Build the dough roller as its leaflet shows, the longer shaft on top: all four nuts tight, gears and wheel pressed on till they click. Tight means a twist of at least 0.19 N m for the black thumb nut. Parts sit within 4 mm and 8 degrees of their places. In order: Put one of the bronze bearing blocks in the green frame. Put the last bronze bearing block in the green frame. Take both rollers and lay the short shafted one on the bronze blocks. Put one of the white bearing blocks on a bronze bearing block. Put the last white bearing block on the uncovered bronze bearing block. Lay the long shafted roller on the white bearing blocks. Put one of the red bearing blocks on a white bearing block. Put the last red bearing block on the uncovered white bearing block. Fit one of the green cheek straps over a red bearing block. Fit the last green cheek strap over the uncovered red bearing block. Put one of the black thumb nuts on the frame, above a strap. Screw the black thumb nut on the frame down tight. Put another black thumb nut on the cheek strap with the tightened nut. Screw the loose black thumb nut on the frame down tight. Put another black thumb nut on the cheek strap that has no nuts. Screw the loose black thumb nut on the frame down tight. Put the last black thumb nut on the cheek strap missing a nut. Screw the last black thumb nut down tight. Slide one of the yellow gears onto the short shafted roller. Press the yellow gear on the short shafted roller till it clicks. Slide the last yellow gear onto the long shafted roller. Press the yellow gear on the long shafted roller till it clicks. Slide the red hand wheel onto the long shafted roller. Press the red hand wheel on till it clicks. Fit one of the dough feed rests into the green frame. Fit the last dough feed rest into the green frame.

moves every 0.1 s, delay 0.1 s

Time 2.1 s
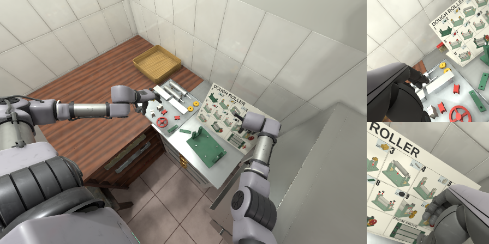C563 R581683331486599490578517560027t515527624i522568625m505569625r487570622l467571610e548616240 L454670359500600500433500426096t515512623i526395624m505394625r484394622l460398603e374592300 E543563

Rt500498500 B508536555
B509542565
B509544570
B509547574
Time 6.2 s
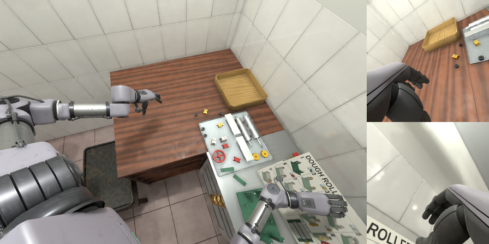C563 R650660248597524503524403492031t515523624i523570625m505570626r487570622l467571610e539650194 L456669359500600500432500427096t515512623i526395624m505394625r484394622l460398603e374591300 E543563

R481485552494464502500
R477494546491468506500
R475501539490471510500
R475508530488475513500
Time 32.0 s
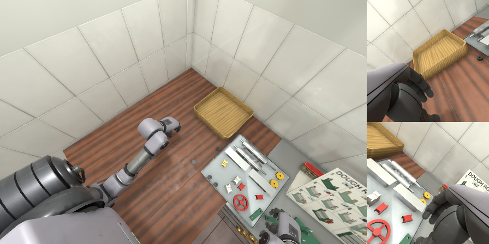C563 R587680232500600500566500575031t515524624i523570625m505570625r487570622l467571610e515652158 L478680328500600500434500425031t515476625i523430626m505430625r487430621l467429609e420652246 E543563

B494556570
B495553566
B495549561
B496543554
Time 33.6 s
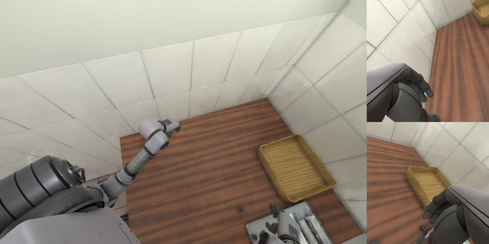C562 R591681228500600500569500572031t515524624i523570625m505570625r487570622l467571610e515653159 L486681327500600500431500427031t515476625i523430626m505430625r487430621l467429609e421652248 E543563

R510504494500518500500
R514505492500525500500
R518506491500530500500
R519506490500533500500
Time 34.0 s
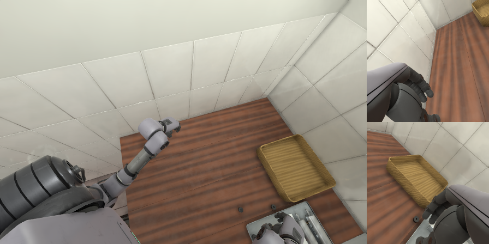C562 R596683225499600500588500548031t515524624i523570625m505570625r487570622l467571610e514653162 L486681327500600500431500427031t515476625i523430626m505430625r487430621l467429609e421652248 E543563

R519507489499534499500
R519507489499534499500
R519507490499533500500
R520506490500533500500
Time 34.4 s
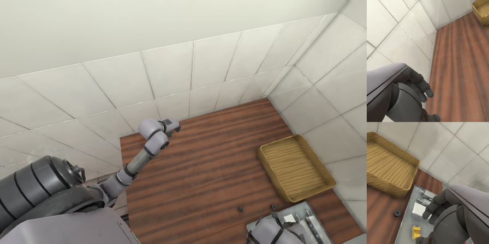C562 R604686220500600500600500500031t515524624i523570625m505570625r487570622l467571610e516654170 L486681327500600500431500427031t515476625i523430626m505430625r487430621l467429609e421652248 E543563

R520506489500534499500
R519506489499534499500
R519507489499533500500
R520506490499532500500
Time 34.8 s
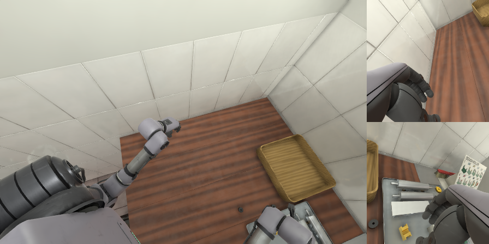C562 R612689215500600501588500452031t515524624i523570625m505570625r487570622l467571610e525654177 L486681327500600500431500427031t515476625i523430626m505430625r487430621l467429609e421652248 E543563

R519506490499532500500
R516505491500529500500
R512504493500521500500
R508503495500514500500
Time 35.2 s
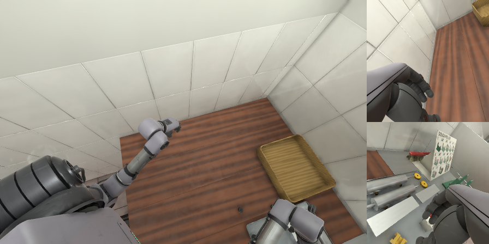C562 R620691211500600500558500419031t515524624i523570625m505570625r487570622l467571610e538652183 L486681327500600500431500427031t515476625i523430626m505430625r487430621l467429609e421652248 E543563

R504501498500507500500
hold
hold
hold
R500510500
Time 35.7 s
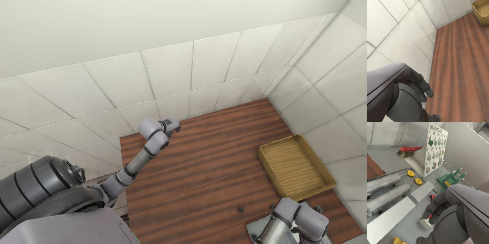C562 R621692210500600500550500414031t515524624i523570625m505570625r487570622l467571610e542650185 L486681327500600500431500427031t515476625i523430626m505430625r487430621l467429609e421652248 E543563

R500523500
R499539500
R500551500
R500556499
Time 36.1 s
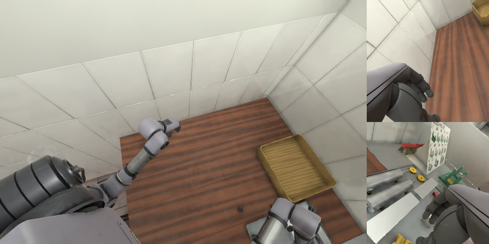C562 R622701210500600500551500414031t515524624i523570625m505570625r487570622l467571610e541651186 L486681327500600500431500427031t515476625i523430626m505430625r487430621l467429609e421652248 E543563

R500553499
R499544500
R499532501500500500500
R500520500
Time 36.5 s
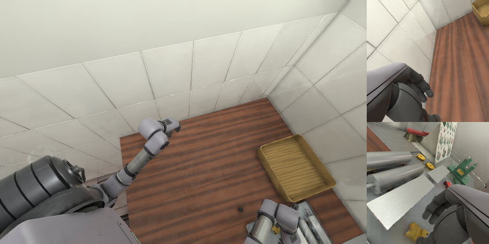C562 R621723210500600500551500414031t515524624i523570625m505570625r487570622l467571610e543649190 L486681327500600500431500427031t515476625i523430626m505430625r487430621l467429609e421652248 E543563

R501510500
hold
R500501500
hold
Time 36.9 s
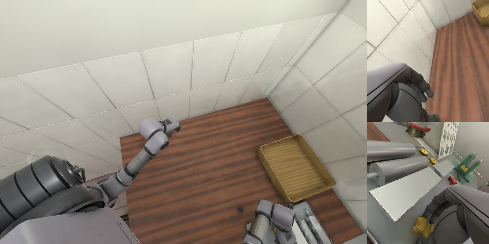C562 R621729210500600500551500414031t515524624i523570625m505570625r487570622l467571610e545648193 L486681327500600500431500427031t515476625i523430626m505430625r487430621l467429609e421652248 E543563

hold
Rt500502500i500498500m500499500r500498500l500499500
Rt500505500i500495500m500496500r500495500l501495500
Rr500495500
Rt500504500i500495500m500496500r500495500l501495500
Rt500504500i500495500m500496500r500495500l501495500
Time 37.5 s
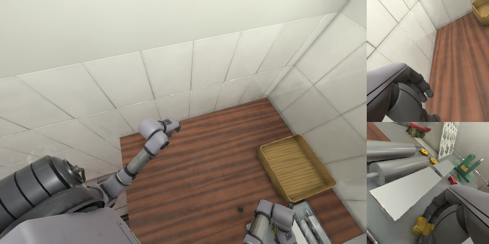C562 R621729210500600500551500414024t515527624i522566625m505567625r488566622l468568610e545648193 L486681327500600500431500427031t515476625i523430626m505430625r487430621l467429609e421652248 E543563

Rt500504500i500495500m500496500r500495500l501495500
Rt500501500i500499500m500501500r500495500l501495500
Rt501511497i500495498m500499499
Rt502522492i499490496m500496498r500497499
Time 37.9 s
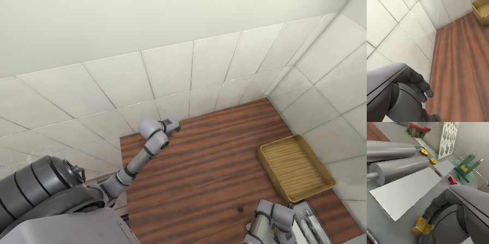C562 R621729210500600500551500414021t515528625i522564626m505565625r488561622l469561610e545648193 L486681327500600500431500427031t515476625i523430626m505430625r487430621l467429609e421652248 E543563

Ri499489496r500496499
Rt502519493m500494498
Rt502518494i499488496r500497499l500499500
Rr500497499
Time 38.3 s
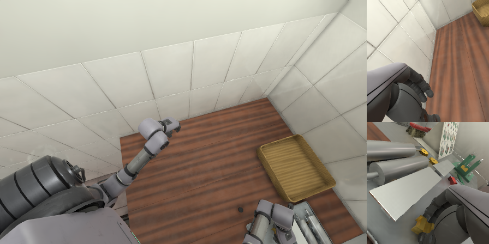C562 R621729210500600500551500414018t515531624i522564625m505565625r488559622l469560610e545648193 L486681327500600500431500427031t515476625i523430626m505430625r487430621l467429609e421652248 E543563

hold
R500499500
R501495500
R501489500
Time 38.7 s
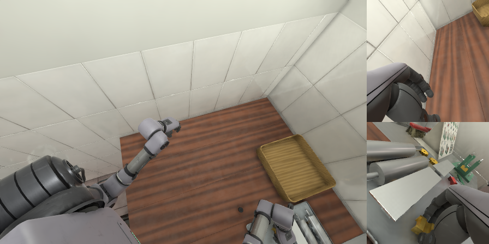C562 R621729210500600500551500414018t515531624i522564625m505564625r488559622l469559610e545648193 L486681327500600500431500427031t515476625i523430626m505430625r487430621l467429609e421652248 E543563

R504476500500499500500
R507463500500497500500
R511453500500495500500t503521493i499486496m500493498
R515446501500494500500t503524491i499485495m500492497
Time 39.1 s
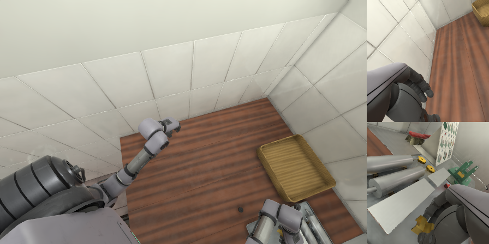C562 R623717210500600500553500415018t515531624i522564625m505564625r488558622l469559610e543649189 L486681327500600500431500427031t515476625i523430626m505430625r487430621l467429609e421652248 E543563

R518448501500494500500t504526490i499484494r500497499
R519452501500493500500m500492497
R515464500500494500500
R510477500500496500500
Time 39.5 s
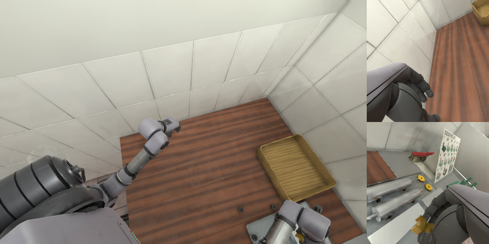C562 R631695210500600500561500421018t515531624i522563625m505564625r488558622l469559610e546649185 L486681327500600500431500427031t515476625i523430626m505430625r487430621l467429609e421652248 E543563

R505489501
hold
hold
hold
R500499500 B500499499
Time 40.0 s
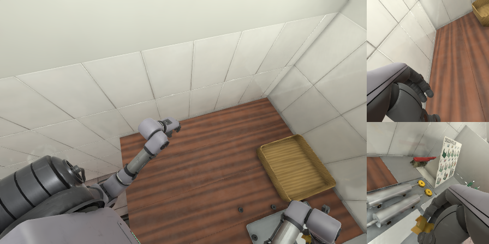C562 R633691211500600500563500423018t515531624i522563625m505564625r488558621l469559610e549648184 L486681327500600500431500427031t515476625i523430626m505430625r487430621l467429609e421652248 E543563

B500495496
B500486490
B500475482
R502499498 B499465474
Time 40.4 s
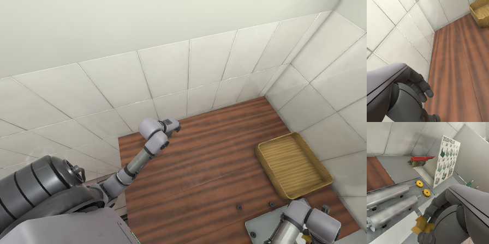C563 R633695207500600500563500422018t515531624i522563625m505564625r488558621l469559610e548652182 L486684324500600500431500428031t515476625i523430626m505430625r487430621l467429609e421656245 E543563

B499456466
B498449461
B498442457
B498437453
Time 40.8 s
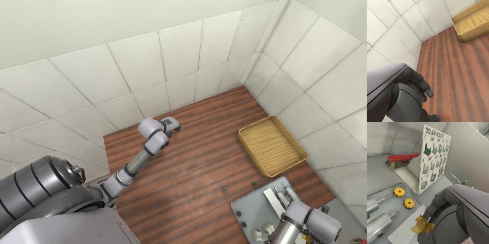C562 R636689205500600500562500421018t515531624i522563625m505564625r488558621l469559610e550646183 L491678324500600500430500429031t515476625i523430626m505430625r487430621l467429609e422650247 E543563

B497434450
B497433449
B497432448
B497435450
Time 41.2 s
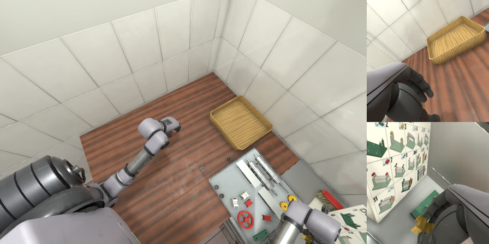C563 R638692203500600500562500421018t515531624i522563625m505564625r488558621l469559610e552649182 L494681323500600500430500429031t515476625i523430626m505430625r487430621l467429609e424653246 E543563

B497438453
B498441455
B498447460
B499453464
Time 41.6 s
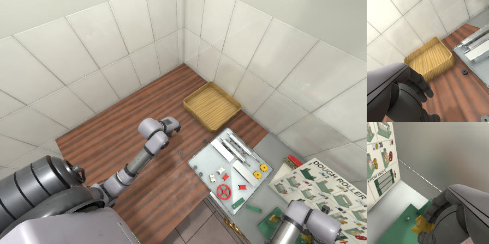C562 R634688201500600500561500421018t515531624i522563625m505564625r488558621l469559610e548645180 L490677322500600500429500429031t515476625i523430626m505430625r487430621l467429609e421649245 E543563

B499462471
B500472478
B500482486
B500492494
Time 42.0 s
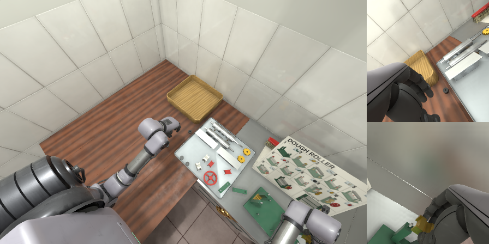C563 R639693209500600500564500423018t515531624i522563625m505564625r488558621l469559610e554650183 L491682325500600500432500427031t515476625i523430626m505430625r487430621l467429609e426654246 E543563

hold
hold
hold
hold
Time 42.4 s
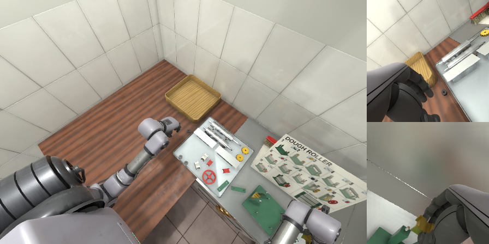C563 R636693212500600500563500422018t515531624i522563625m505564625r488558621l469559610e552650186 L490682329500600500431500428031t515476625i523430626m505430625r487430621l467429609e425654250 E543563

Rm500491496r500504500l499505500
Rr499505499l498508501
Rr499505499l498508501
Rr499505499l498508500
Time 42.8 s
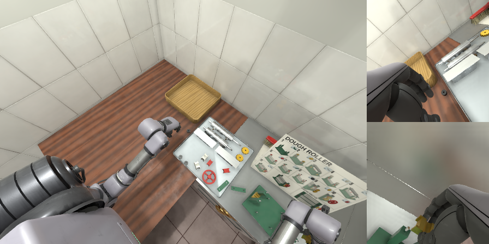C563 R636693212500600500563500422018t515531624i522563625m505564625r488561621l468565610e552650186 L490683329500600500431500428031t515476625i523430626m505430625r487430621l467429609e425654250 E543563

Rm500491497r499506499l499507500
Rr499507500l499506499
Rr499509501l499507499
Rr499509502
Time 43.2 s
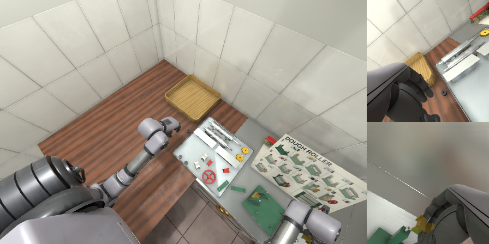C563 R636693212500600500563500422018t515531624i522563625m505564625r487567620l467573610e552650186 L490683329500600500431500428031t515476625i523430626m505430625r487430621l467429609e425654250 E543563

hold
hold
R499503500499500500500
R497507500499501500500
